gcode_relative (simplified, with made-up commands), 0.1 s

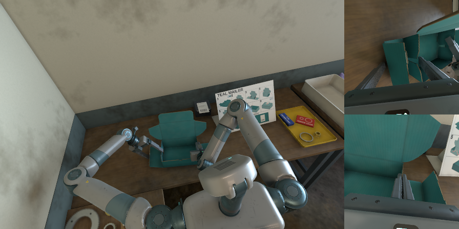R 569 -29 61, 87 -7 -48, -9 -100 -1, 2. L 576 261 50, -8 -53 -84, -12 -83 54, 110. Base. Camera -151 153 1101, 71 -5 -71, -17 -98 -11

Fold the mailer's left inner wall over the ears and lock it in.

T1 G91 G1 X0.0 Y0.0 Z0.0 A0.0 B0.0 C0.0 S0.4
T2 G91 G1 X-1.1 Y-4.6 Z8.3 A-0.4 B0.0 C0.1 S108.5
